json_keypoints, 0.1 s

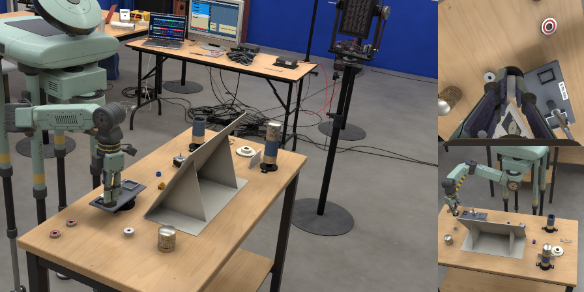R 663 -279 981, 0 -1 -100, -97 24 0, 11. Base. Camera 1653 -1153 1752, -52 74 -41, 79 60 8
{"arm": {"points": [663.2, -278.2, 1100.7, 678.4, -282.8, 980.7, 648.3, -275.3, 980.7]}, "base": [0.0, 0.0, 0.000]}

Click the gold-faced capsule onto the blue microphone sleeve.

{"arm": {"points": [659.7, -228.3, 1113.7, 669.8, -230.3, 993.7, 649.7, -226.1, 993.7]}, "base": [-0.2, 0.1, 0.000]}
